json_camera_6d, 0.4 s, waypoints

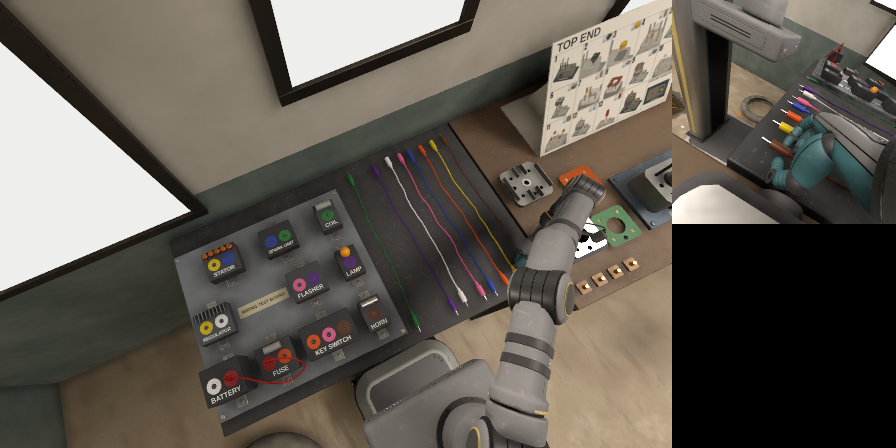R 481 104 897, 21 65 73, -92 39 -8, 9, tips 15 24 90, 15 55 91, 6 37 63. Base. Camera 901, -6 -36 -93
{"arm": {"position": [0.481, 0.104, 0.897], "rotation": [0.341, 0.653, -0.676, -0.916, 0.392, -0.083], "gripper": 0.009, "thumb": [0.015, 0.024, 0.090], "index": [0.015, 0.055, 0.091], "middle": [0.006, 0.037, 0.063]}, "base": [0.000, 0.000, 0.000]}

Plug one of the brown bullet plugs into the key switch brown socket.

{"arm": {"position": [0.481, 0.104, 0.897], "rotation": [0.341, 0.653, -0.676, -0.916, 0.391, -0.084], "gripper": 0.003, "thumb": [0.014, 0.028, 0.090], "index": [0.015, 0.049, 0.092], "middle": [0.006, 0.037, 0.063]}, "base": [0.000, 0.000, 0.000]}
